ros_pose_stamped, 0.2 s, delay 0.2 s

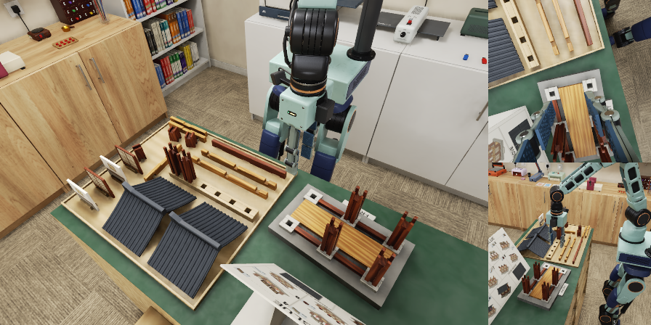R 439 189 209, 0 0 -100, -100 7 0, 50. Base. Camera 877 382 691, -54 -43 -72, -58 81 -6
pose: {position: {x: 0.4385, y: 0.1894, z: 0.2092}, orientation: {x: -0.682, y: 0.732, z: -0.001, w: 0.000}}
gripper: {position: 0.0502}
base: {forward: 0.0000, left: 0.0000, turn_left: 0.000}

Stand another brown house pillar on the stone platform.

pose: {position: {x: 0.4643, y: 0.0938, z: 0.2132}, orientation: {x: -0.691, y: 0.723, z: -0.003, w: -0.001}}
base: {forward: -0.0002, left: 0.0000, turn_left: 0.000}
